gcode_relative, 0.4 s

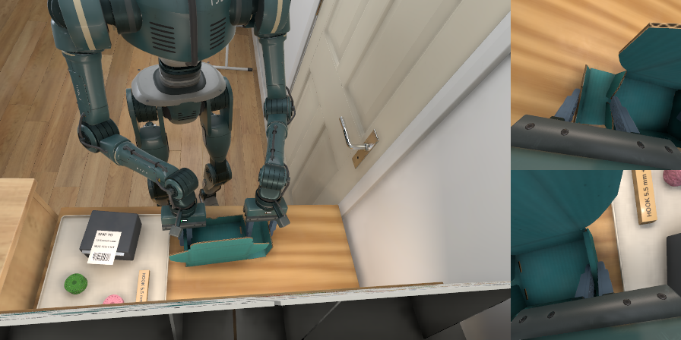R 469 -111 39, 34 -7 -94, -20 -98 1, 9. L 517 94 54, 32 -13 -94, -21 -98 6, 55. Base. Camera 763 -159 875, -46 32 -83, 36 92 16

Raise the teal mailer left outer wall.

T1 G91 G1 X0.0 Y0.0 Z0.0 A0.0 B0.0 C0.0 S0.3
T2 G91 G1 X3.2 Y14.6 Z0.5 A0.1 B-0.1 C0.1 S1.2
